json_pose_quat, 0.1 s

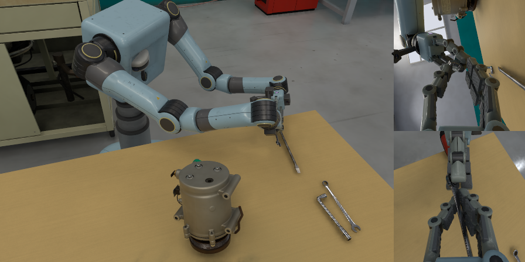R 690 -48 101, 4 69 -72, 93 24 28, 0. L 679 -17 112, 24 -97 3, 28 4 -96, 24. Camera 851 -938 824, -35 67 -65, 88 47 1
{"right": {"position": [0.690, -0.048, 0.101], "rotation": [0.194, -0.527, -0.764, -0.318], "gripper": 0.000}, "left": {"position": [0.679, -0.017, 0.112], "rotation": [0.187, 0.018, 0.697, -0.692], "gripper": 0.024}}

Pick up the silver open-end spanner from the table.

{"right": {"position": [0.690, -0.048, 0.102], "rotation": [0.193, -0.528, -0.763, -0.319]}, "left": {"position": [0.675, -0.003, 0.113], "rotation": [0.187, 0.019, 0.697, -0.692]}}
